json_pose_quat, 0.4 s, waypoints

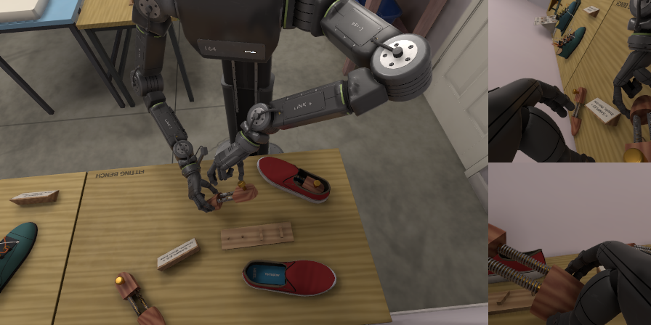R 464 -21 77, 30 79 -54, 94 -14 32, 48, tips 11 9 104, 19 68 106, 5 69 105, -9 36 47, -18 35 43. L 455 40 248, 43 5 -90, -34 93 -11, 58, tips 12 -4 105, 20 -75 105, 5 -75 105, -8 -34 55, -18 -33 50. Base. Camera 772 163 918, -48 -11 -87, -17 99 -4
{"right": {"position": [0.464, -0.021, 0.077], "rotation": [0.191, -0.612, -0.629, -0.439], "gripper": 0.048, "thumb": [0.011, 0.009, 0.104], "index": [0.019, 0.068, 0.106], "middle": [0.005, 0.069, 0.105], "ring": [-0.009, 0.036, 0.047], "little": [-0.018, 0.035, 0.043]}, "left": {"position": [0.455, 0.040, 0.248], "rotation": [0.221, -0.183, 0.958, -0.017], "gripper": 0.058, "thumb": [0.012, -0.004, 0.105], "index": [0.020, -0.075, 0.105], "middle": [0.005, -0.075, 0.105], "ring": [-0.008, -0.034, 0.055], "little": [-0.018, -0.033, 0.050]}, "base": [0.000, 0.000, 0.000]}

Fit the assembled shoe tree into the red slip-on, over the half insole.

{"right": {"position": [0.449, 0.004, 0.081], "rotation": [0.274, -0.482, -0.729, -0.402], "gripper": 0.033, "thumb": [0.016, 0.050, 0.091], "index": [0.018, 0.046, 0.102], "middle": [0.005, 0.050, 0.100], "ring": [-0.009, 0.035, 0.047]}, "left": {"position": [0.428, 0.049, 0.235], "rotation": [0.201, -0.004, 0.979, 0.024], "middle": [0.005, -0.074, 0.105], "ring": [-0.009, -0.034, 0.055]}}
